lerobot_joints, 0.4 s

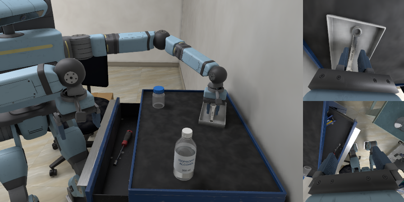R joints 94 5 -83 81 -87 98 -104, 586 74 343, 0 0 -100, 0 -100 0, 94. L joints 95 74 -106 77 96 -78 -51, 586 682 193, 3 -3 -100, -79 -61 -1, 28. Torso joints 270. Camera 1171 -79 742, -72 51 -48, 58 82 0
{"right_j1.pos": 93.9, "right_j2.pos": 5.5, "right_j3.pos": -82.8, "right_j4.pos": 80.9, "right_j5.pos": -87.4, "right_j6.pos": 98.0, "right_j7.pos": -104.1, "right_grip.pos": 100, "left_j1.pos": 95.4, "left_j2.pos": 73.8, "left_j3.pos": -106.1, "left_j4.pos": 76.6, "left_j5.pos": 95.9, "left_j6.pos": -77.8, "left_j7.pos": -50.6, "left_grip.pos": 29, "t1.pos": 270.2}

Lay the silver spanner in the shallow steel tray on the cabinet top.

{"right_j1.pos": 93.9, "right_j2.pos": 5.5, "right_j3.pos": -82.8, "right_j4.pos": 80.8, "right_j5.pos": -87.3, "right_j6.pos": 98.1, "right_j7.pos": -104.1, "right_grip.pos": 100, "left_j1.pos": 102.6, "left_j2.pos": 78.2, "left_j3.pos": -105.2, "left_j4.pos": 84.9, "left_j5.pos": 94.5, "left_j6.pos": -85.4, "left_j7.pos": -46.3, "left_grip.pos": 29, "t1.pos": 269.8}
